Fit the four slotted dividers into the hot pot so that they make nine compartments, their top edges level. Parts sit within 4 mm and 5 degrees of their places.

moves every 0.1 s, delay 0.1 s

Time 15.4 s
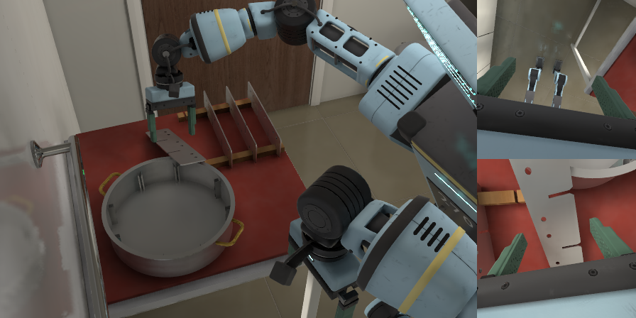C545 R456730492500593462411483457091e531664519 L527684353500600500454500589110e588640307

R500513494
R500515493
R500513494
R500511496
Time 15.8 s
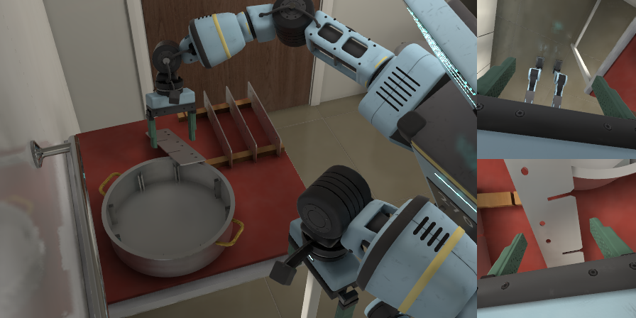C545 R456735490500593462411483457091e529665517 L527684353500600500454500589110e588640307

R500508497
hold
hold
R500500500500500500495
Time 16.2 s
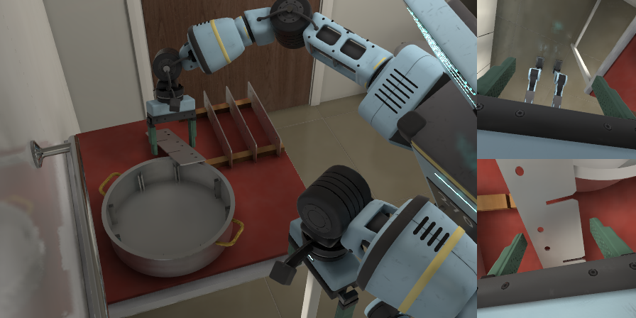C545 R455738489500593462411483457091e529665517 L527684353500600500454500589110e588640307

hold
R500500500500500500495
R500500500500500500495
R500500500500500500495
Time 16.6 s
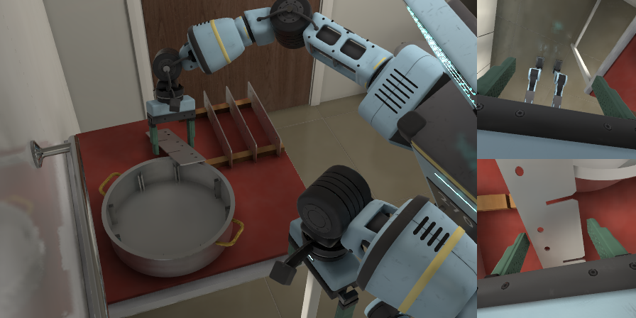C545 R455738489500593462411483457081e529665517 L527684353500600500454500589110e588640307

R500500500500500500495
R500500500500500500495
R500500500500500500495
R500500500500500500495
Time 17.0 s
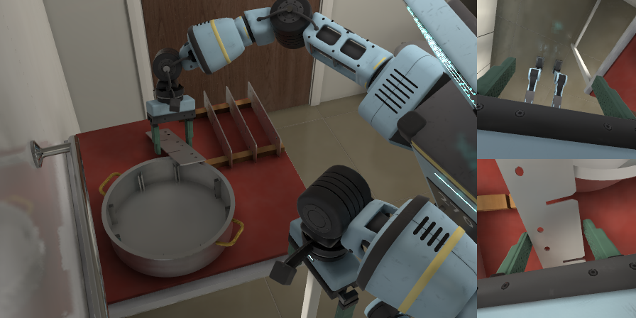C545 R455738489500593462411483457071e529665517 L527684353500600500454500589110e588640307

R500500500500500500495
R500500500500500500495
R500500500500500500495
hold
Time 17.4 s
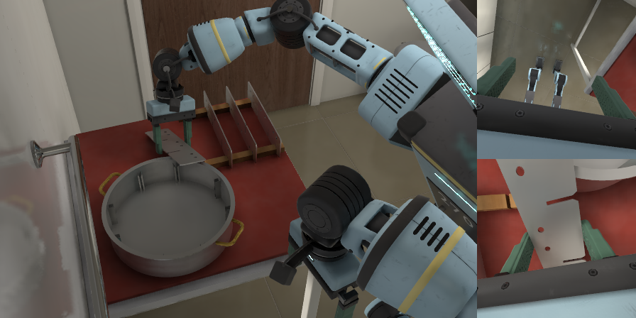C545 R455738489500593462411483457066e529665517 L527684353500600500454500589110e588640307

hold
R500499500
R500492500501502500500
R500485501503505500500
R499483501506510500500
R499487501508514499500
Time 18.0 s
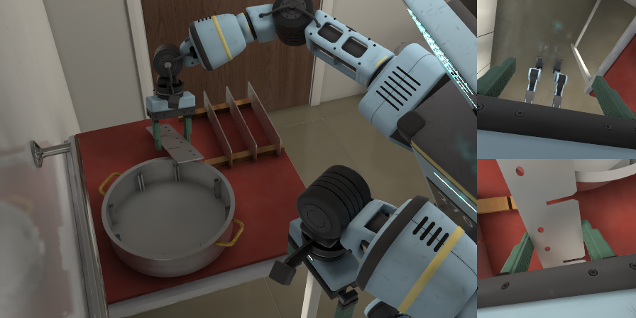C545 R455734489498594467408485464066e531663518 L527684353500600500454500589110e588640307

R499489501509516499500
R500491502509516498500
R501491501509516498500
R501492500509516497500
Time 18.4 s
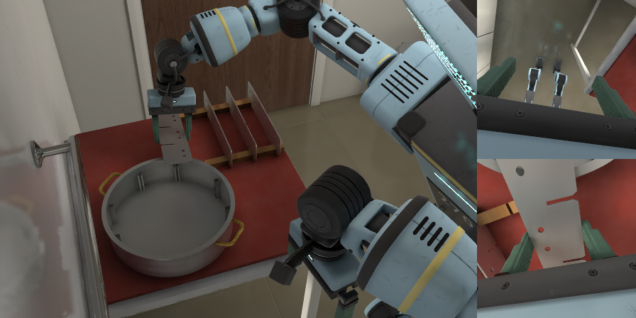C545 R455729490493598481401491486066e532657518 L527684353500600500454500589110e588640307

R501492500509516496500
R502492499508517496500
R503493498506517496500e497489491
R503494498505517496500e496492491
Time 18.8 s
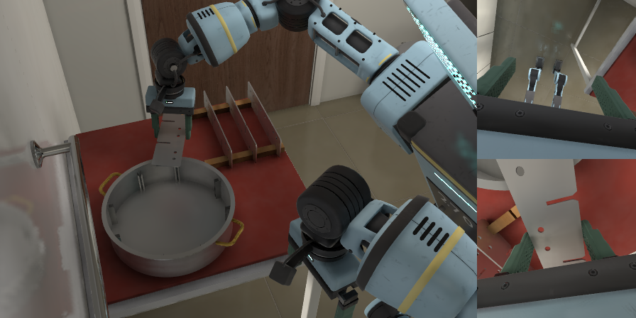C545 R456726489496600494401497510066e530651513 L527684353500600500454500589110e588640307

R503495497504518497500
R503495495503519497500
R504496495502519498500
R504497494501518499500
